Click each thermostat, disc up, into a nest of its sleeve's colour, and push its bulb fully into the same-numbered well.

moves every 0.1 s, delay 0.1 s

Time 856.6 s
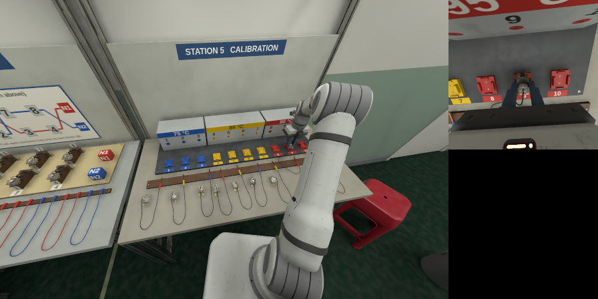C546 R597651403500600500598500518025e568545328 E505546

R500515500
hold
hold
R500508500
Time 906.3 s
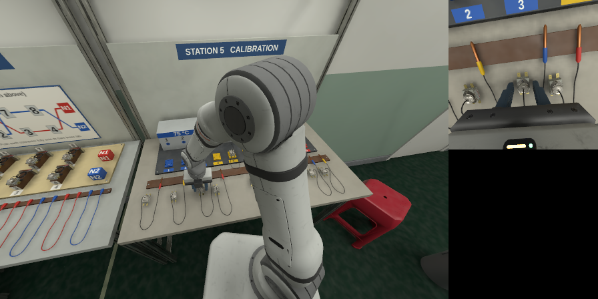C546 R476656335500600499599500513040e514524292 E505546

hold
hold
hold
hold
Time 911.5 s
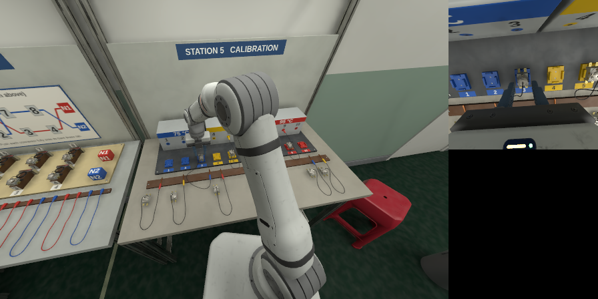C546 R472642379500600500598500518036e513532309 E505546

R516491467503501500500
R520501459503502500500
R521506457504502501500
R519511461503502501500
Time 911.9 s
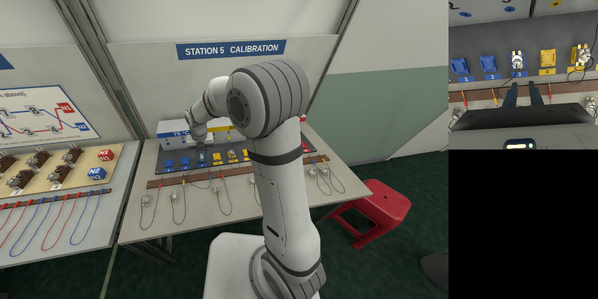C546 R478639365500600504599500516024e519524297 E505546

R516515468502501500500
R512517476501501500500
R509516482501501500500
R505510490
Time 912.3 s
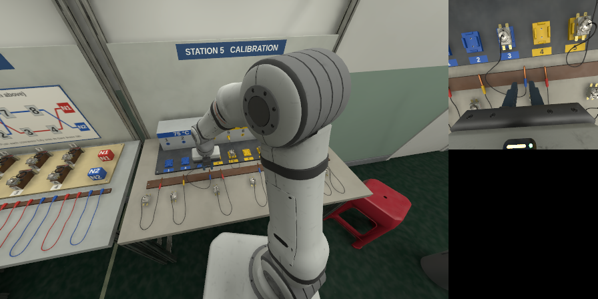C546 R484644353499600507599500514024e522522291 E505546

R502504497501500500500
hold
R500500500500500500500
hold
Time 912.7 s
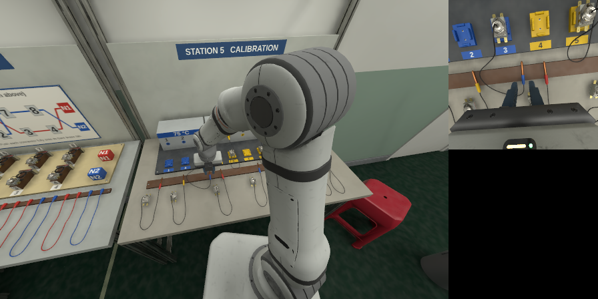C546 R485646352499600509599500514024e522521291 E505546

R500500500
hold
hold
hold
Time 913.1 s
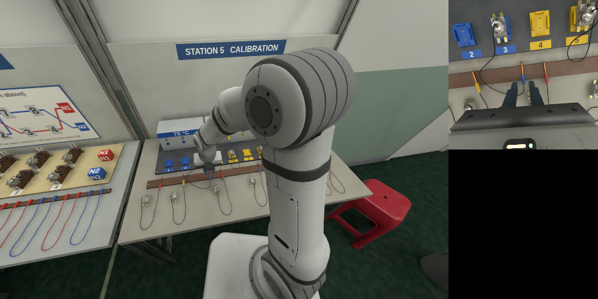C546 R485646352499600508599500514024e522522291 E505546

R500508499500500500493
R500516498
R500521498
R500520499
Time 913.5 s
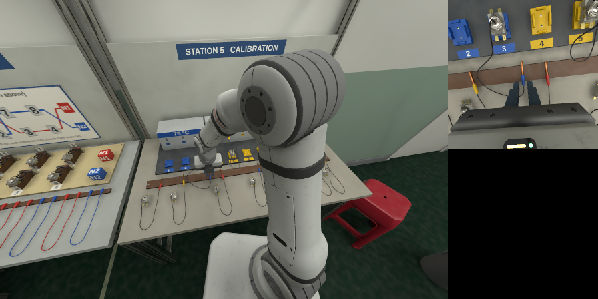C546 R485650351499600508599500514017e521522293 E505546

R500516499
R500513499
R500507500
hold
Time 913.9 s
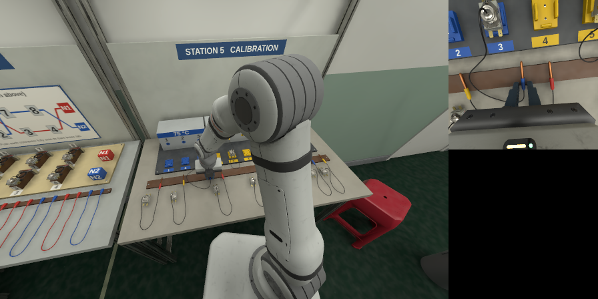C546 R485656351499600508599500514017e518525297 E505546

hold
R500500500500500500483
hold
hold
hold
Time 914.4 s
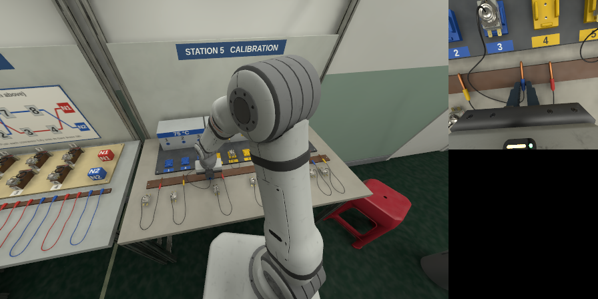C546 R485657351499600508599500514009e518525298 E505546

hold
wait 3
R500488499
R500475500
R498463505
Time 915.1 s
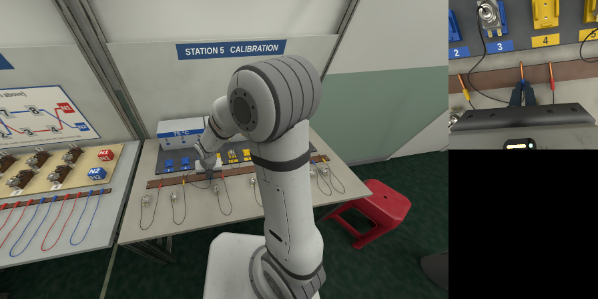C546 R485656351499600508599500514007e518524296 E505546

R495462512
R489469525
R483479536500499500500
R478488546500498500500
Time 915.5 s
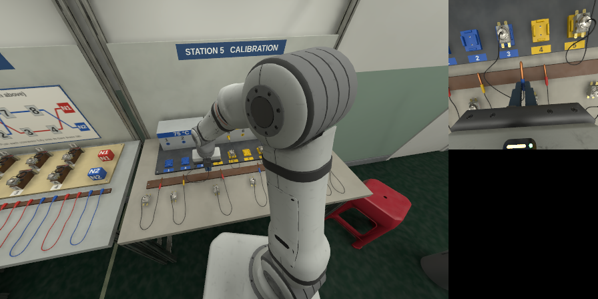C546 R483642356499600508599500514007e522522292 E505546

R477494551500497500500
R479500549
R482507544500498500500
R487513537
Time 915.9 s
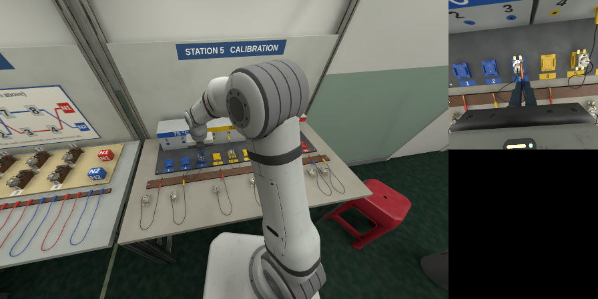C546 R475639375499600507599500517007e516528304 E505546

R490516532
R494513526
R495507520
R498502511
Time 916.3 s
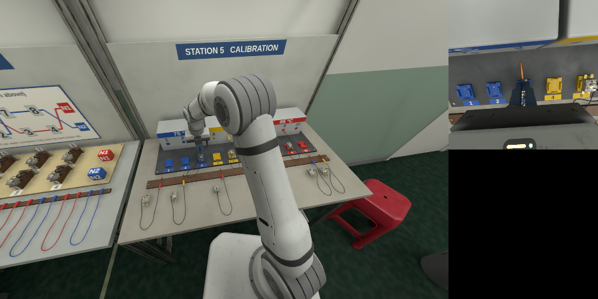C546 R470644388499600507598500518007e511537314 E505546

R499500504
hold
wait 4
R500500502
R499500504
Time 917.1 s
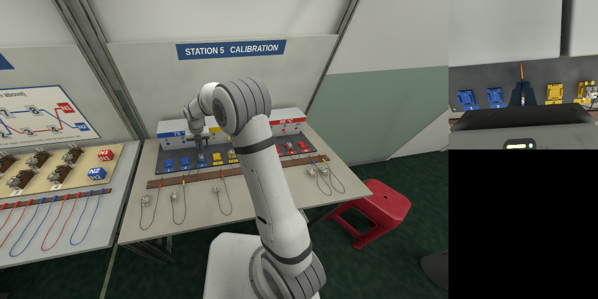C546 R470645391499600508598500518007e510538317 E505546

R498500508
R498500510
R498500511
R498500512
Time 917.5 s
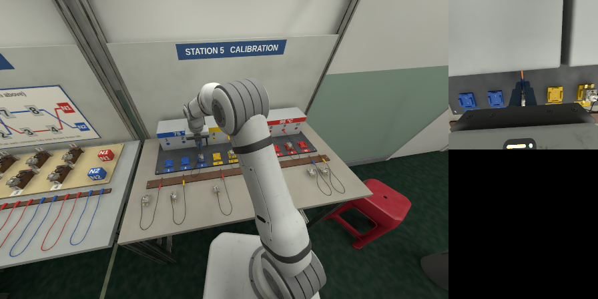C546 R469645394499600507598500518007e509540318 E505546

R498500512
R498500512
R497499514
R497499515
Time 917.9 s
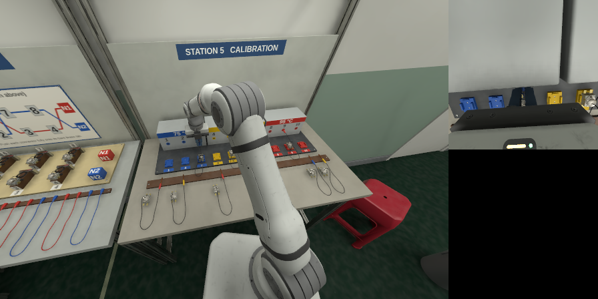C546 R468645398499600506598500518007e509543322 E505546

R497500518
R497500519
R497500514
hold
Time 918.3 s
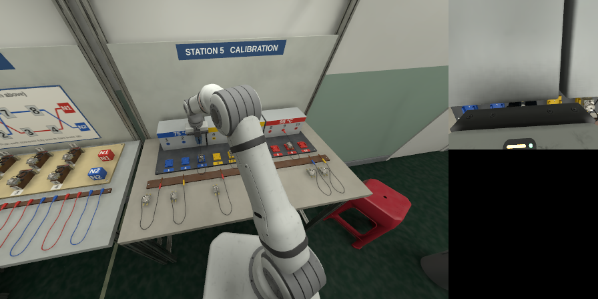C546 R468645402499600505598500518007e508546325 E505546

hold
R499499505
R499499504
hold
R499499503503500501516
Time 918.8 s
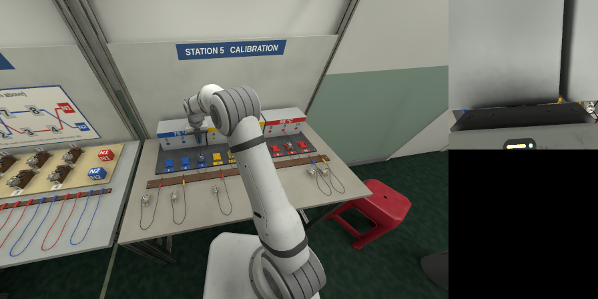C546 R468645402499600505598500518007e508546325 E505546

hold
hold
R500500500
R501497497
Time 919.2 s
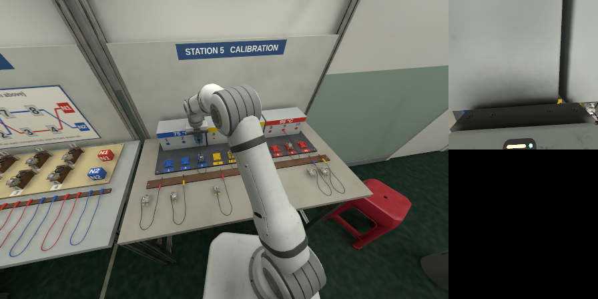C546 R467645403499600507598500518022e508545324 E505546

R502490491
R504482484
R508481472499500499500
R513486462499499499518
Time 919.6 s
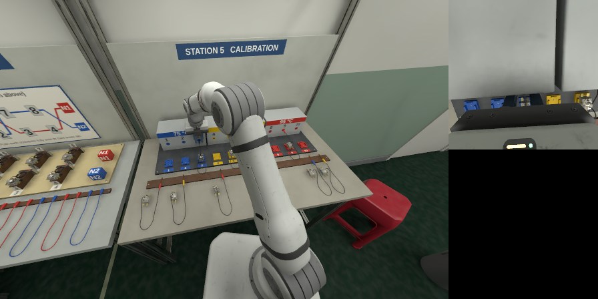C546 R468641399498600508598500518023e509542321 E505546

R517493453498499499500
R521497448498498500500
R522499445
R523500444497498500500
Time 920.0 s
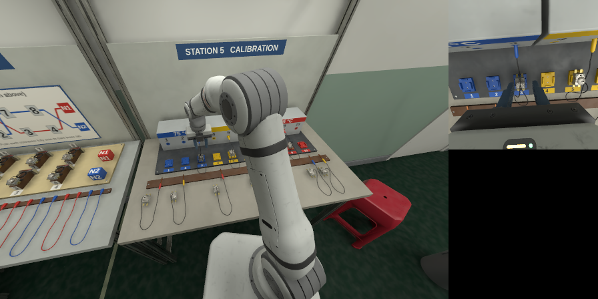C546 R474638382499600506598500520041e515531309 E505546

R522500444497498499500
R522501445497498499500
R521504448
R520508452497499499500
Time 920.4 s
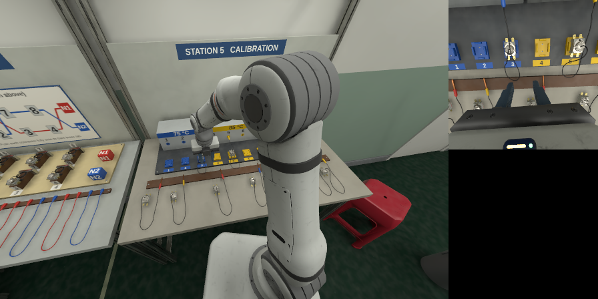C546 R483638360499600504598500522041e522522294 E505546

R518513456
R516516460498498499500
R513515467
R509513477498499500500
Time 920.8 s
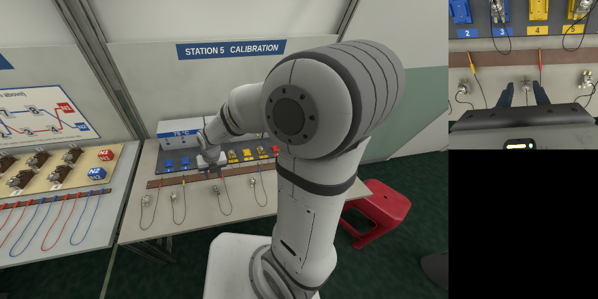C546 R491643340500600501597499524041e527518283 E505546

R505507488
hold
hold
hold
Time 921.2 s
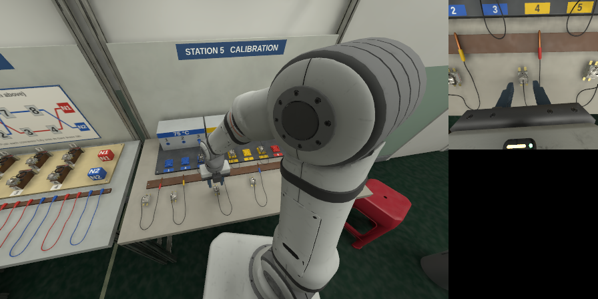C546 R493645335500600500597500525041e528518283 E505546

hold
R500507500
R500515500
R500521500500499500500
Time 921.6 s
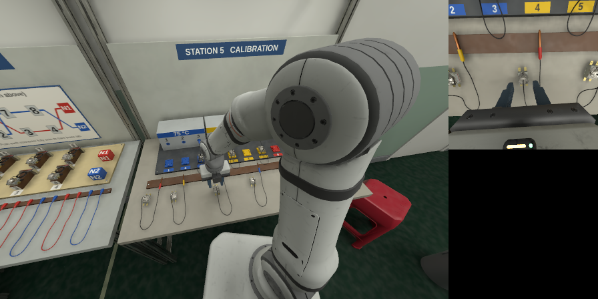C546 R493647335500600499597500525041e527518283 E505546

R500520500
R500517499
R500514500
R500508500
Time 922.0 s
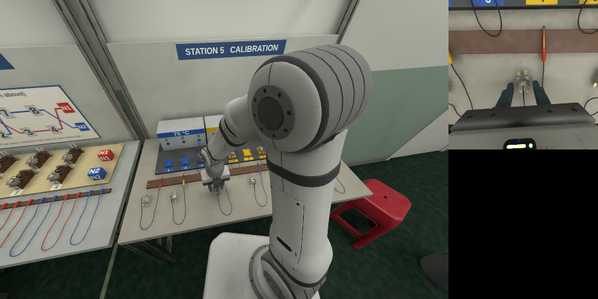C546 R493655335500600499597500525041e524520289 E505546

hold
R500500500
R500500500500500500473
hold
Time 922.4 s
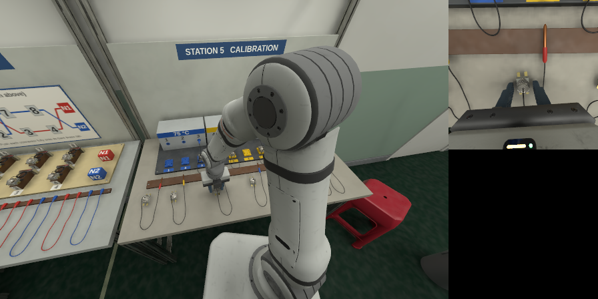C546 R493656335500600500597500525041e523521290 E505546

hold
hold
hold
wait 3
R500487501
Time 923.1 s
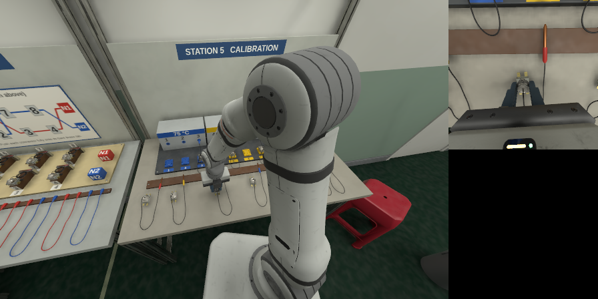C546 R493656335500600499597500525025e523521290 E505546

R500473504
R500456508
R500445513
R501438523500501500500
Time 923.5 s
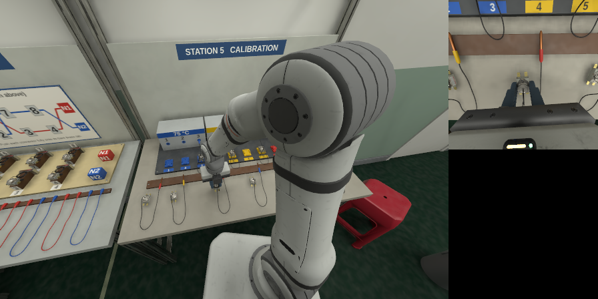C546 R493644337500600500597500525025e529517281 E505546

R503436531500502500500
R504438538500503500500
R504438539500503499500
R504438540500503499500
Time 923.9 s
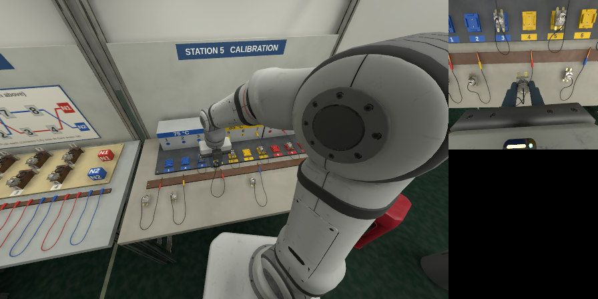C546 R494622348500600500597500523025e533516277 E505546

R504438539500503500500
R504437535500503500500
R503434530
R502430521500501500500
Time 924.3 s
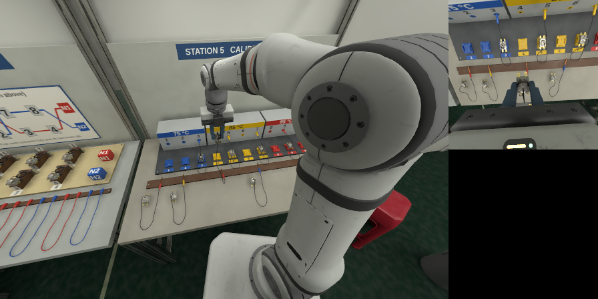C546 R496597363500600499598500519025e533517280 E505546

R502430514
R507434510
R512441511
R521455514
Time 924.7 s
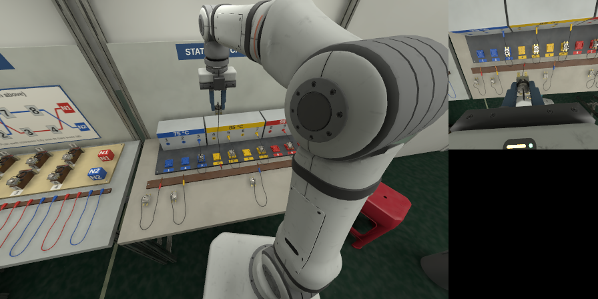C546 R497569370500600500598500518025e533518284 E505546

R527470517
R531486517
R534495515
R540500510
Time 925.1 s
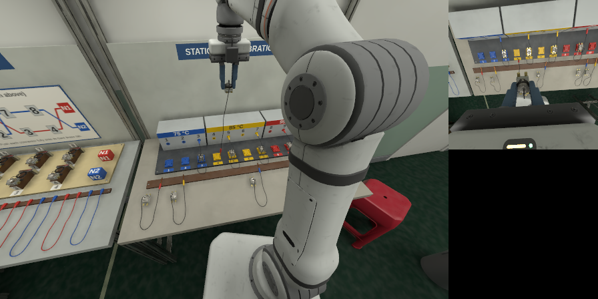C546 R507555375499600499598501518025e534519289 E505546

R549500505
R559500502
R567500502
R570501504
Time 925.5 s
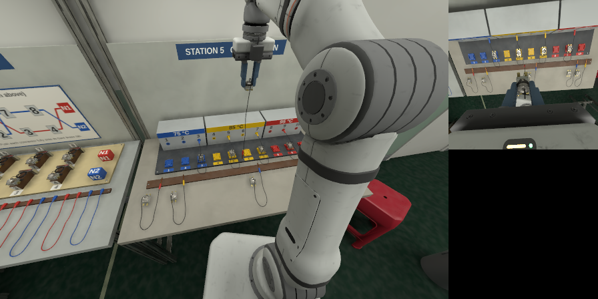C546 R526555378499600499598501518025e539519289 E505546

R569500506
R563500508
R555500509500500498500
R545500509
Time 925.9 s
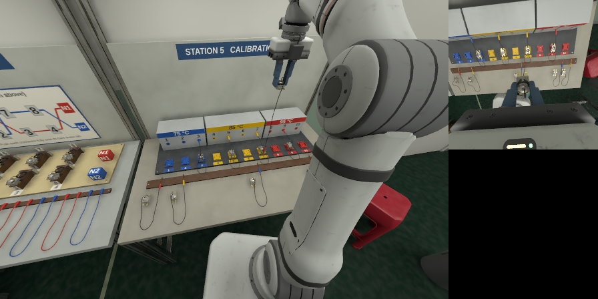C546 R553555380499600499598501518025e545519290 E505546

R538501506
R536506496
R536513485
R532525475
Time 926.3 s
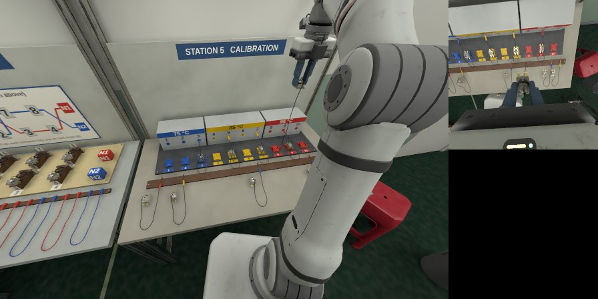C546 R570556382500600499598500518025e550521294 E505546

R526538470
R516553471
R509561475
R503564487
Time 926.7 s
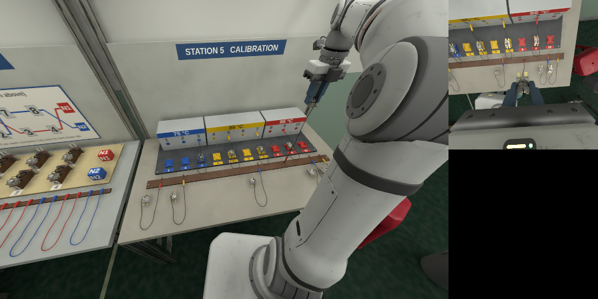C546 R581571371500600500598500518025e550517284 E505546

R500562500
R496560519
R493559533
R492558542
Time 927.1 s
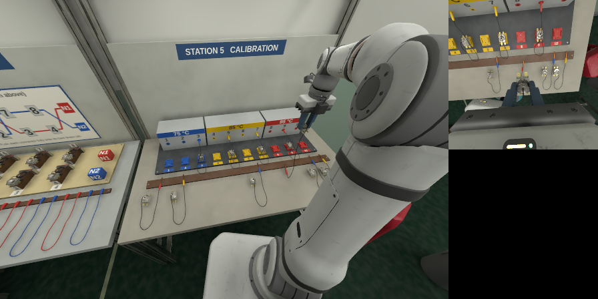C546 R581599372500600499598500518025e552519289 E505546

R492556544
R493554542
R493551539
R494544531
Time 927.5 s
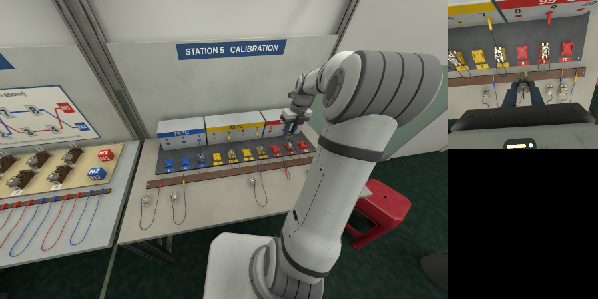C546 R578619387500600499598500518025e554525304 E505546

R496538523
R497534516
R498533512
R499529508
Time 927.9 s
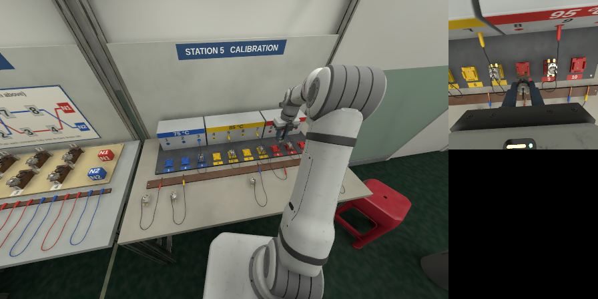C546 R576638397500600499598500518025e556535319 E505546

R500524504
R500514501
hold
hold
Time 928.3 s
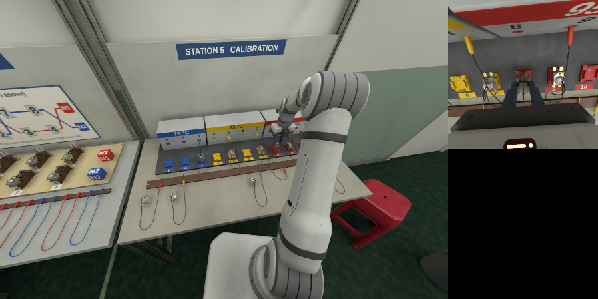C546 R576646399500600499598500518025e557537322 E505546

R500499500
hold
hold
hold
R500504499
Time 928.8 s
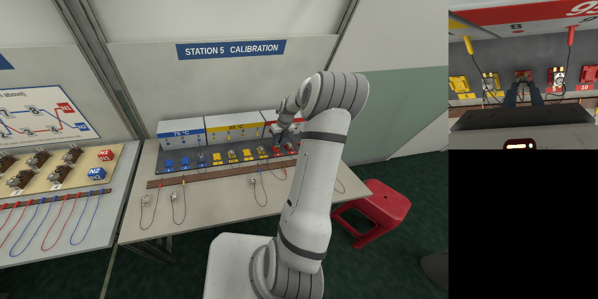C546 R576646399500600499598500518025e557537323 E505546

R500509499
R500513499
R501512499
R500512499
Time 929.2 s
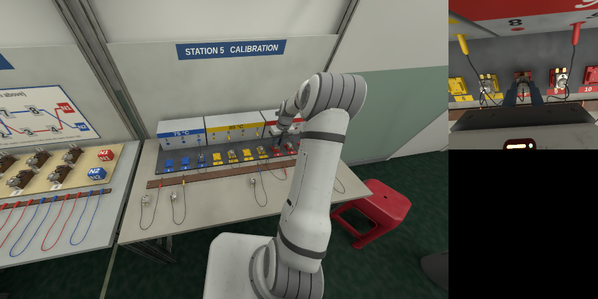C546 R576650399500600499598500518025e557538324 E505546

R500511500
R500511500
R500515500
R500515500
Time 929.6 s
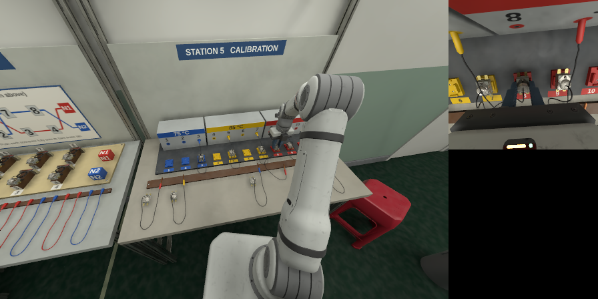C546 R576652399500600500598500518025e558539325 E505546

R500515501500501500500
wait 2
R500508501
R500502501
R500501501
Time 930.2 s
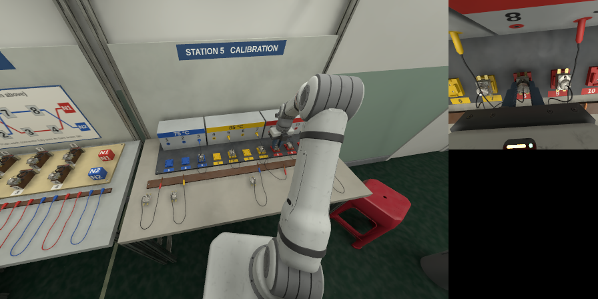C546 R576652399500600500598500518025e558539325 E505546

R500501501500500500511
R500500501
hold
R500499500
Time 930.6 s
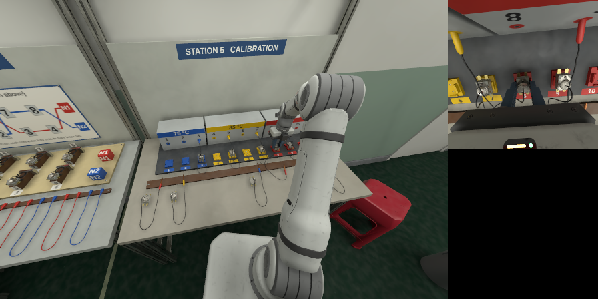C546 R576652399500600500598500518032e558539325 E505546

R500496499
R500486499
R500476498
R500469495
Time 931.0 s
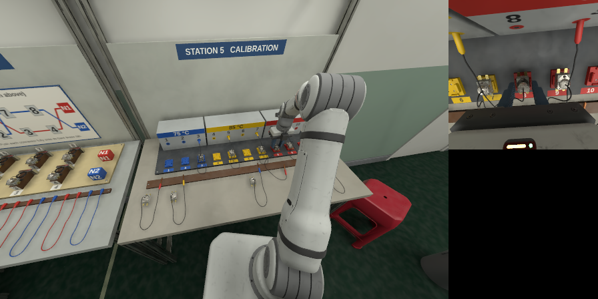C546 R576650398500600500598500518036e557538323 E505546

R501469490500501500488
R502478479500504500500
R503489468502508500500
R504498455503510501500
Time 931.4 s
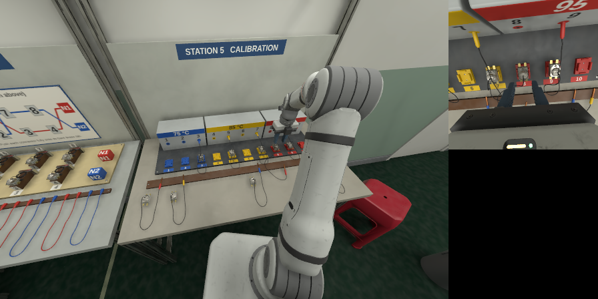C546 R576638395500600500599500516036e556533316 E505546

R505501448503512501500
R505504447503512500500
R504507452503512500500
R503511459502510500500
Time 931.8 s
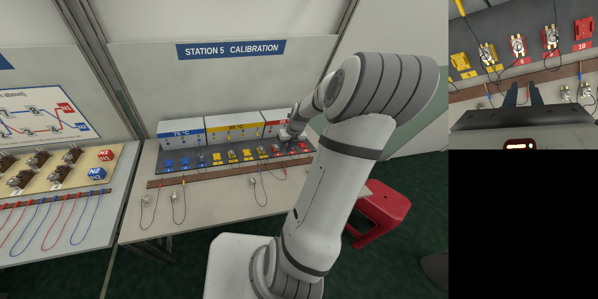C546 R578638376500600505600500500024e555524301 E505546

R503515466501508500500
R503517475501506500500
R502515482501505500500
R501509490
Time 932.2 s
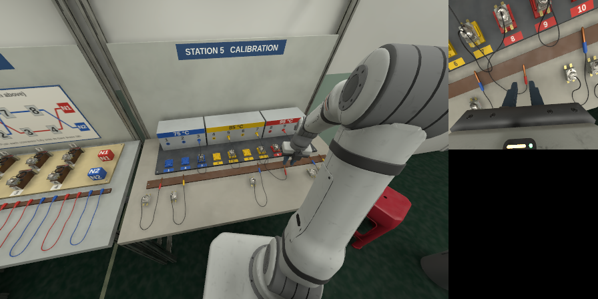C546 R579645360501600508599500487024e555521293 E505546

hold
hold
R500500500
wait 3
R500505501503498500493
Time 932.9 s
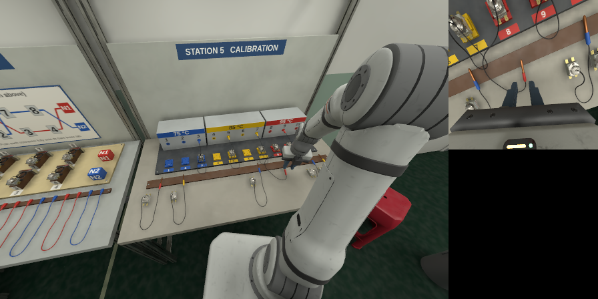C546 R579646359501600508599500486024e555521293 E505546

R501510502506497499500
R502515502509495499500
R502516503511494499500
R502517502509495499500
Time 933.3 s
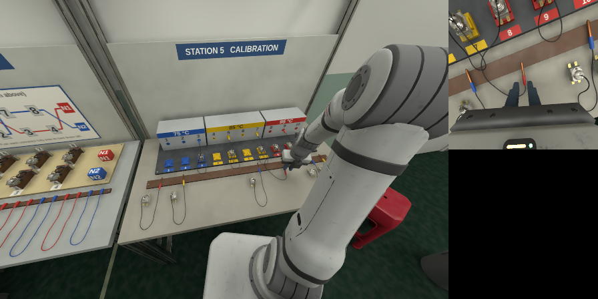C546 R580651359501599517600501491017e556521294 E505546

R502516501506497499500
R501515501503499499500
R501513500
R500508500
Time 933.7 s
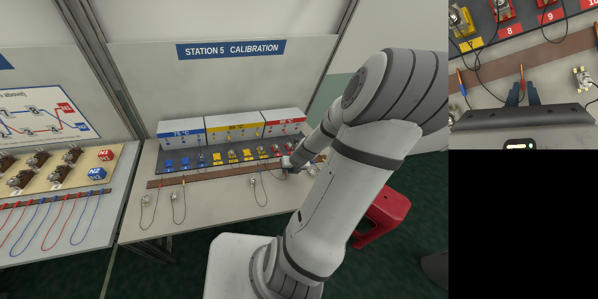C546 R580657360501597524600500495017e558523297 E505546

hold
hold
R500500500500500500483
R500500500
hold
